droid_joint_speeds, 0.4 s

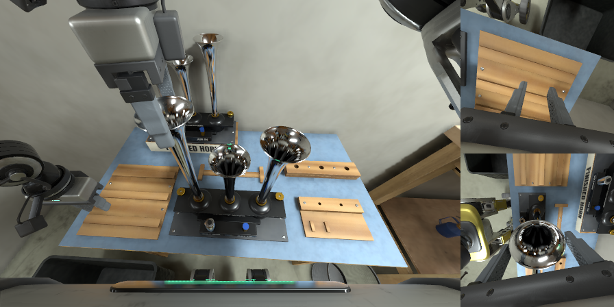R joints 113 -3 -78 90 -67 100 -3, 303 95 373, 0 0 -100, 98 19 0, 92. L joints 98 97 -120 132 -106 74 -141, 263 365 98, 0 0 -100, -2 100 0, 36. Torso joints 458. Base. Head 0 52. Camera 116 0 517, 62 0 -78, 0 -100 0

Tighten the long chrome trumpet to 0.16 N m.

[0.00, 0.00, 0.00, 0.00, 0.00, 0.00, -0.02, 0.22, 0.00, 0.00, 0.00, 0.00, 0.00, 0.00, 0.00, 0.67, 0.000, 0.000, 0.000, 0.000, 0.00, 0.00]
